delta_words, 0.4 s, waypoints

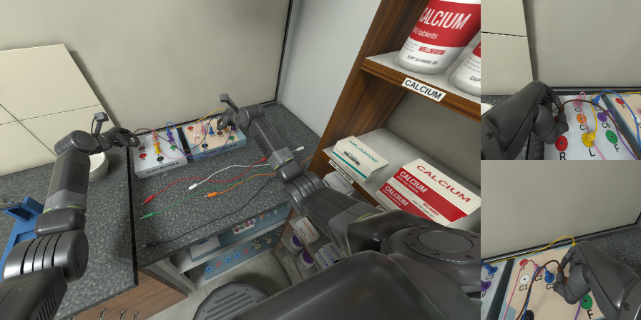R -96 488 640, -68 73 6, 9 0 100, 3, tips 17 34 106, 18 57 108, 7 45 63, -10 43 56, -22 41 51. L -402 489 543, 56 73 39, 57 0 -82, 2, tips 18 -34 106, 18 -57 108, 6 -45 63, -10 -43 56, -22 -42 51. Base. Camera 572, 0 74 67, 100 0 0

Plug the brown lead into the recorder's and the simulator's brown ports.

R right 1 near 1 close 2t500504498i501495498m500500501r500500501l500500500 L right 1 up 2 near 2 tipaway 0 close 2t501496498i501504498m500500500r500500501l500500500 B500500500
